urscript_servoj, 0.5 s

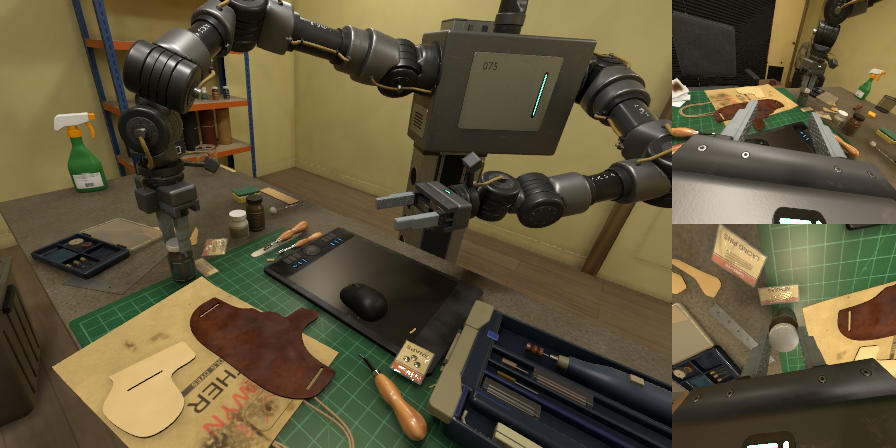R joints -41 111 7 76 -58 23 130, 383 -716 838, 0 0 -100, 62 78 0, 38. L joints 72 -9 -108 89 17 -20 -107, 425 -329 923, 20 -98 -9, -98 -20 0, 70. Torso joints 649. Camera 916 -478 1167, -87 9 -47, 8 100 5
servoj([-0.7169, 1.9295, 0.1238, 1.3211, -1.0190, 0.4100, 2.2625]) # right
rq_move(166) # right
servoj([1.2523, -0.1522, -1.8927, 1.5599, 0.2999, -0.3558, -1.8700]) # left
rq_move(92) # left
set_torso([0.649])

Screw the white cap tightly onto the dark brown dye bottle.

servoj([-0.7175, 1.9300, 0.1246, 1.3191, -1.0200, 0.4115, 2.2648]) # right
rq_move(111) # right
